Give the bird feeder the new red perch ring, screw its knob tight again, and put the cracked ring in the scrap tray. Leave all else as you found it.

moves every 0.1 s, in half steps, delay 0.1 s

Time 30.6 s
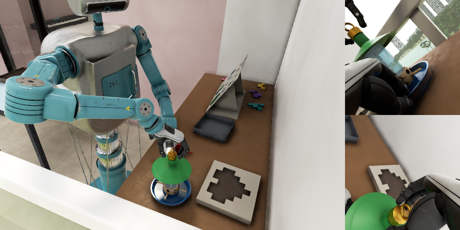C533 R503640400498600500599502487040t515519624i524574625m506574625e420569366 L501684419505587450492550586000t516458624i521445625m505446625e489644534

R504498501498608498500
R502500500500616500500e588506536
R500500500500620500500
R500500500498622500500
R500502500500622502500e588518558
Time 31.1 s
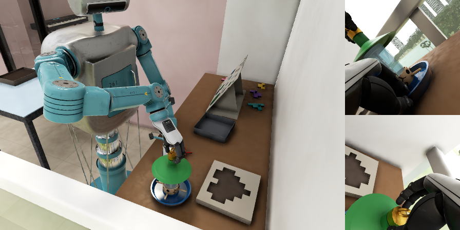C533 R504639400501600501539500408040t515519624i524574625m506574625e441573375 L501684419505587450492550586000t516458624i521445625m505446625e489645534

R500502502500620502500e583490567
R500500502499620504500e578466574
R500498502500620502500t500502500i500498500m500498500e566456574
R500498502500602500500t500508500i500493500m500492500e545470557
R500498500498578500500t500512500i500489500m500489500e530484541
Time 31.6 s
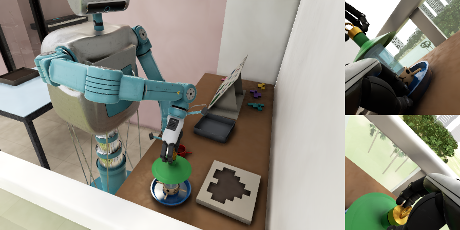C533 R504639400500600501440501420034t515522624i524572625m506571625e458567392 L501684419505586450492550586000t516458624i521445625m505446625e489644534

R500500498500544502500t501504500i499499500m500499500
Rt501509498i499498499m500498498
Rt502515496i499495499m500494497
R498500500t502516495i499493498
Rt501517495i499492498m499491497
hold
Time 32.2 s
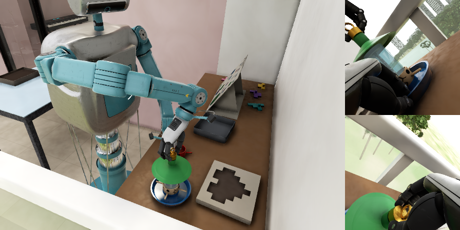C533 R504640400500600500425500433023t515528624i524566625m506567624e460566395 L501684419505587450492550586000t516458624i521445625m505446625e489645534

R498498500500498500500
R498498500500476500500m500492498
R498498500500448500500
R500498500500416498500
R500498500500392498500e463460465
R498498500500382500500
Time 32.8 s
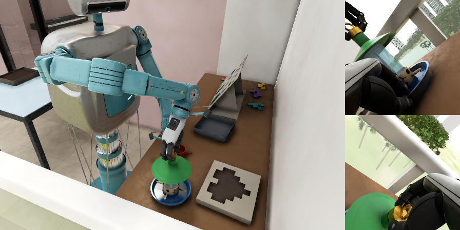C533 R504639400500600500462500407023t516528624i523565625m506566625e455561390 L501684419505586450492550586000t516458624i521445625m505446625e489644534

R498498500500380500500
R498498500500378500500e427476443
R498498502500378500500e412496434
R498498502500378500500e397522426
R498498500502380500500
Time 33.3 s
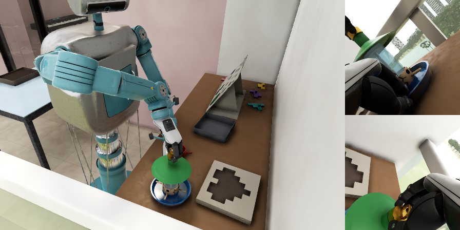C533 R503639400499600500556500417023t516528624i523566625m506566625e441557379 L501684419505586450492550586000t516458624i521445625m505446625e489644534

R498498500502388500500e408530451
R498498500502396498500
R498500498502408498500e447522478
R500498498500420498500
R500498498500430500500
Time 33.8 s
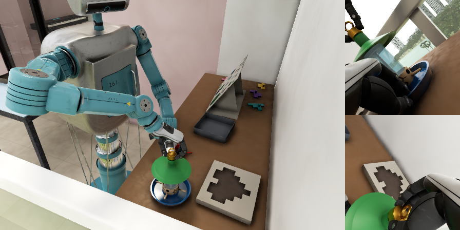C533 R503639400499600499600501508023t516529624i524566625m506567625e419563367 L501684419505586450492550586000t516458624i521445625m505445625e489644534

R502498498502436500500t499516495e493524494
R502498498502438498500
R502498498500438498500
R503498497498432500500
R502498498500426500500
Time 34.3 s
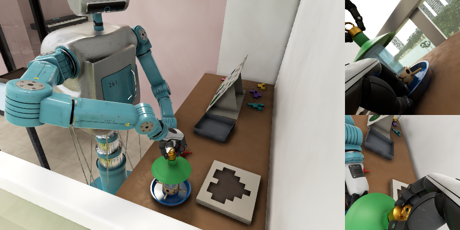C533 R503639400500600500582500557023t516528624i524566625m506567625e419570366 L501684419505587450492550586000t516458624i521445625m505446625e489644534

R502498498500416500500
R502498498500404500500e572526528
R504498499500392500500
R504498499498384500500
R504500499498380502500e609506573
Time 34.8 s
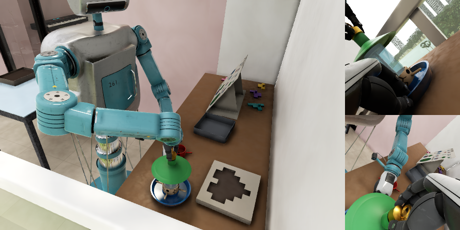C533 R503639400501600500516500599023t516528624i524566625m506567625e434578371 L501684419505586450492550586000t516458624i521445625m505446625e489644534

R504500501498378502500e607494583
R504498501498378502500
R504498501496378501500e574490582
R502498502496376501500t498516495
R502498502496380501500t498513496i499494498m500493497
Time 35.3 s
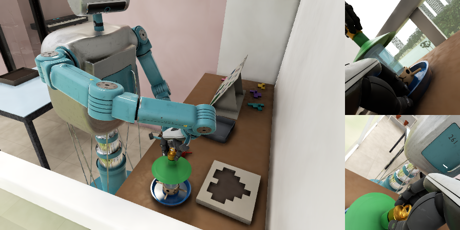C533 R504639400501600501414500551023t516528624i524566625m506567625e460578394 L501684419505587450492550586000t516458624i521445625m505446625e489644534

R502498500498416502500t499506499i500498500m500497499
R502498500t501500500i500501500m500501500
R500498500496530499500t500499500i500501500m500501500
R498500502496586499500t500499500i500502500m500502500e486508479
R498502500500614500500t500498500i500502500m500502500
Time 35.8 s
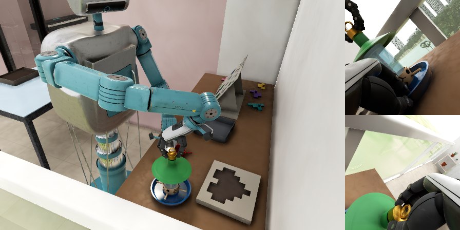C533 R504639400501600500403501523027t516526624i524568625m506569625e460578394 L501684419505586450492550586000t516458624i521445625m505446625e489644534

R500500498500620500500t500495500i500504500m500504500e453506443
R498500498500622500500t500493500i500505500m500505500
R498498498500622500500e415494420
R498500498502622500500t500497500
R500500498502620500500e394486432
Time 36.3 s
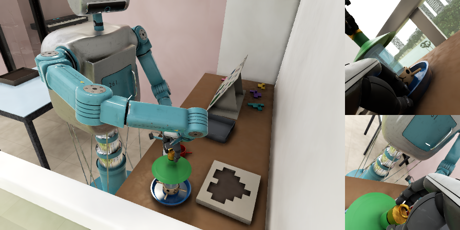C533 R504639400500600499476501597039t515519624i524573625m506574625e442578377 L501684419505587450492550586000t516458624i521445625m505446625e489644534

R498500500500620498500
R498500500500620498500e402470454
R498498502502604498500
R500498502502584498500
R500500500500572498500e470452496
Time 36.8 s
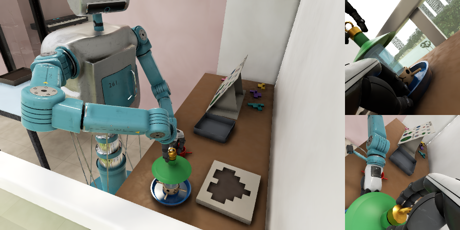C533 R504639400499600499570501572040t515519624i524574625m506574625e421571367 L501684419505587450492550586000t516458624i521445625m505446625e489645534

R500502500500566498500
R498500502500562500500e495458505
R497500503502560500500e492492498
R500500502500560500500e491520494 Le500500500
R500500498500564500500e495542493
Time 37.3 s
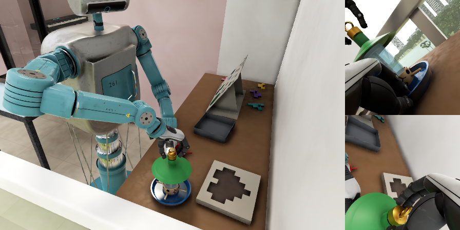C533 R503639400499600500596501527040t515519624i524574625m506574625e419563367 L501684419505586450492550586000t516458624i521445625m505446625e489645534

R502498498500580498500
R502500498500594498500
R504498499498606500500
R502500498498616500500e588506536
R500500500500620500500
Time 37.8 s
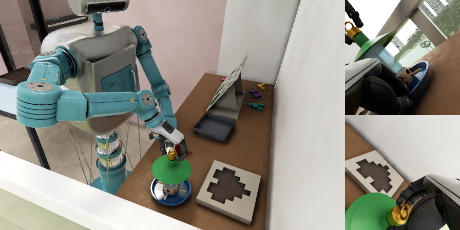C533 R504639400499600501583501444040t515519624i524574625m506574625e430571370 L501684419505587450492550586000t516458624i521445625m505446625e489644534

R500500500500622500500e597510554
R500502500500622502500
R500502502499620504500e584494566
R497502503499620504500e578460574
R500498502498620502500t500502500i500499500m500498500e566454574
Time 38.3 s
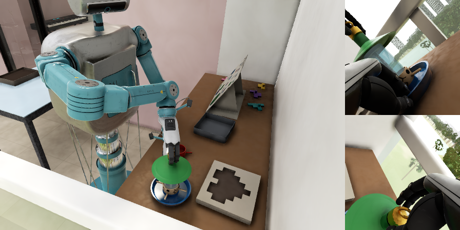C533 R504639400500600501488501401040t515519624i524574625m506574625e452570385 L501684419505587450492550586000t516459624i521445625m505446625e489644534

R502498500498604502500t500508500i500493500m500493500e548476560
R502498500500582500500t500512500i500489500m500488500e532488542
R500498500500548500500t500504499i500499500m500498499
Rt501509498i499498499m500498498
Rt501515496i499495498m500495497
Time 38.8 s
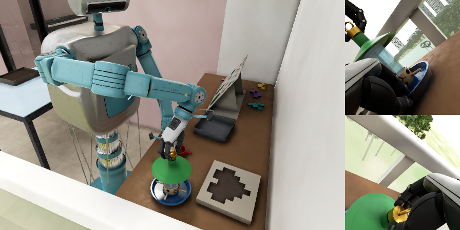C533 R504639400500600500425500434027t515526624i524568625m506568625e460567395 L501684419505587450492550586000t516458624i521445625m505446625e489645534

Rt501516496m500493498
Rt501516496i499493499m500492498
hold
R498500498500498500500t501517495i499493498
R498500500500478500500
R498500500500452500500
R500500500500422500500e476470478
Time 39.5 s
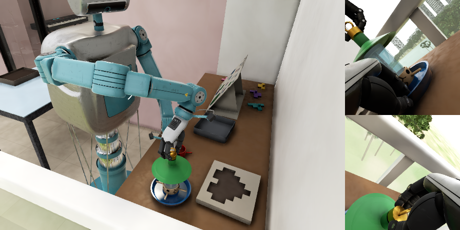C533 R504639400500600500429500429023t516528624i523566625m507566625e460566394 L501684419505586450492550586000t516458624i521445625m505446625e489645534

R500500500500400500500
R498500500500388500500e455462462
R498500500500386500500 Lt507457472i496533480
R498500500500386500500e433470449
R500500500502386500500
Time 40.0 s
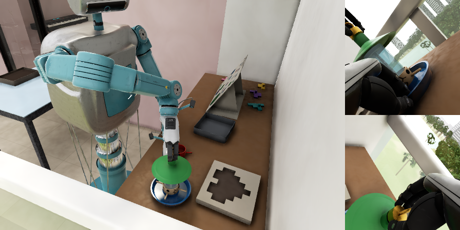C533 R504639400500600500520500402023t516528624i524566625m507566625e447557383 L501684419505586450492550586000t516459624i522445625m505446625e489644534

R500500500502386500500e410512433
R498500500500388500500e399534429
R498500500500392500500
R500500500500396500500e421530460
R500500500502406500500
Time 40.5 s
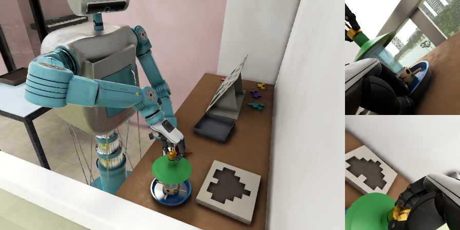C533 R503639400499600499594501465023t516528624i524566625m507567625e424562369 L501684419505587450492550586000t517459624i522445625m505446625e489645534

R498500498502418500500e462516486
R500500498500428498500e478516489
R500500498500436498500e489522494
R500500498500440500500
R502500498500440500500
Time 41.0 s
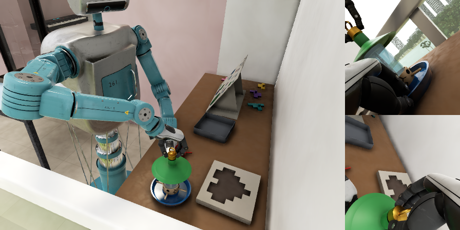C533 R503639400500600500596500527023t516528624i524566625m507567625e418565366 L501684419505586450492550586000t517459624i522445625m505446625e489644534

R502500500500438500500t499516495m499492497
R500498500500436500500
R500500500500430500500
R500500498500424500500
R502500498500412500500
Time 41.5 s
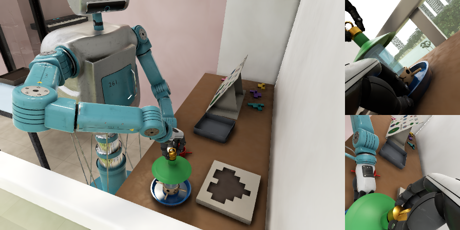C533 R503639400500600500561500579023t516528624i524566625m506566625e424576367 L501684419505587450492550586000t517459624i522445625m505446625e489644534

R502500500498400500500e584520535
R502500500498392502500
R502500500498388502500
R502500500498384502500e602500576
R502500502498384502500
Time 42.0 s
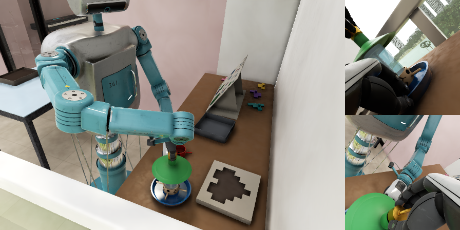C533 R504639400501600501473500596023t516528624i524566625m506566625e447580380 L501684419505587450492550586000t517459624i522445625m505446625e489645534

R502496502498416502500
R500492502
R498492500498490502500
hold
hold
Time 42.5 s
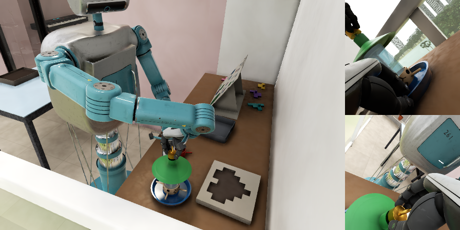C533 R504638400501600501431500573023t515529624i524566625m506567625e455579388 L501684419505587450492550586000t517459624i522445625m505446625e489644534

R500488500e502486500 Lt504461476i496529483m500514492
R497476497498504502500 Lt501480492i498514494m499506497
R481470484500526500500 Lt500501500i500499500m499500500
R460472467500552500500 L500496502m498499500
R438482447500580500500e380482410 L499480512t500501500i500499500m500498500
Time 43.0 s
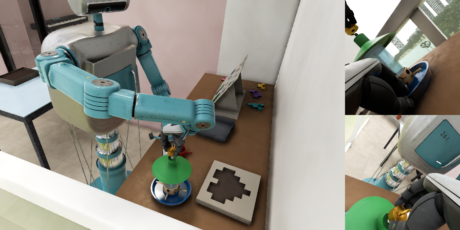C533 R503634399500600500437500577023t515529624i524566625m506567625e452576385 L501684419504586450492550586000t516460624i522444626m506445625e489645534

R426494437500600500500e350490408 L501462525502500500500t500501499i500499499
R423498440502608500500e330494424 L500446539506500501500t500503499i500497499m500496499
R428500447502606500500e335498448 L498438549514500501500t499510500i500491500m499491500
R432508456502588500500e353502470 L497418553522500501500t499514501i500487501m499486501
R435524469502572500500e378508486 L498402549530498503500t499505501i499497501m499496501
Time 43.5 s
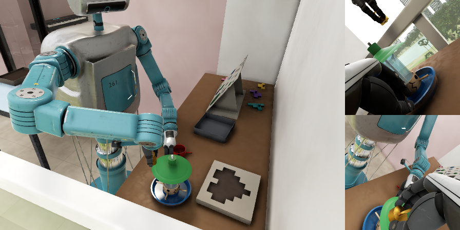C533 R483632383500600499525501597023t515529624i524566625m506567625e408574364 L501672428504590457492544590015t516467624i522437625m506437625e491644543

R452544487500576500500e392512497 L500386520530494504500t500506500i499496500m499495500
R469560499500590500500e405512504 L502382490523490505500t500509500i500493500m499492500
R480568508500586500500 L501396476518490504500t500511500i500490500m499490500e545458418
R487564512500576498500 L502414474514490503500i500493500m500494500e552446430
R489562512500568498500 L503424476514492503500e543442434
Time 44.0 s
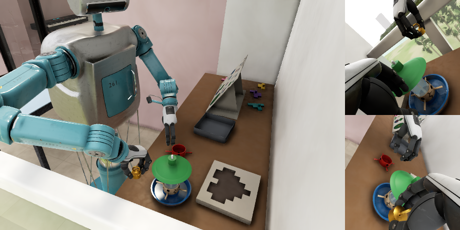C533 R473646382499600499583501555023t515529624i524566625m506567625e386577364 L501644430503597476484524596041t515481624i521425626m504424625e503635528

R487560512500564500500e478520505 L503436470514492503500t500501500e526450430
R487558512500560500500e489526504 L503446458512494503500
R490556510500560500500e493532503 L504454452512494503500
R490556508500560500500e502540502 L505458448512492503500e511442433
R488564510498568500500e512550503 L504482435512492503500e518428438
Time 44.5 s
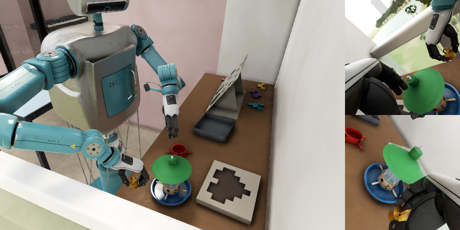C533 R470661385499600500600501501023t515529624i524566625m506567625e383584365 L502629421502599488477512597044t515483624i521424626m504423625e507621509

R488570510498576500500e528558504 L507506420512492503500e513420439
R492570510498572498500e538558504 L508520416512492503500e503422439
R494566507498550498500 L508526426510492502500e494430443
R495556503498528498500 L508524446508494502500e489448459
R498542502500512500500 L504512472e492474480
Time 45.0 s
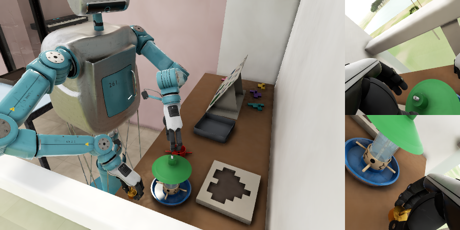C533 R467679387500600500586500449023t515529624i524566625m506567625e390597366 L503632402500600500470500595044t515483624i521424626m504423625e507602494

R500530502
R500522502 L500502500
R500516500t500510497i500496499m500494498
R500510500t500502500i500499500m500499500
Rt500499500i500501500m500501500
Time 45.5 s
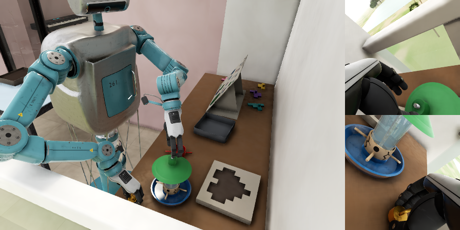C533 R467685387500600500584500447023t515528624i524566625m506567625e392600367 L504633400499600500469500595044t515483624i521424626m504423625e507601493

Rt500499500i500502500m500502500
R500492498t500499500i500502500m500502500
R500470498t500498500i500503500m500503500
R500448500t500491500i500508500m500507500
R500440500m500506500
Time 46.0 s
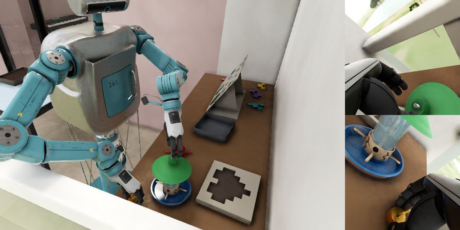C533 R467683387500600500584500447029t515526624i524569625m506570625e391599367 L504633400499600500469500595044t515483624i521424626m504423625e507601493

R500450500
R500472500
hold
Rt501500500
hold
